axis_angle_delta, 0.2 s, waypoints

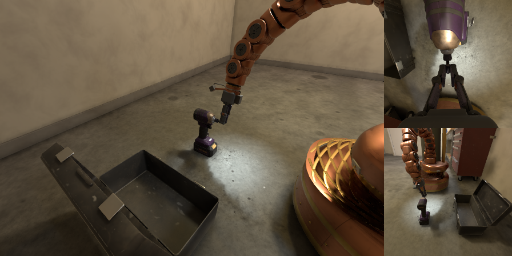R 625 -4 219, 7 25 -96, 1 -97 -25, 10. Camera 340 621 627, 49 -67 -55, -81 -59 -1

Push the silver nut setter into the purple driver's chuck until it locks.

position: -0.2 0.0 0.1; rotation: 0.27 0.94 0.20 0.4; gripper: 0.0
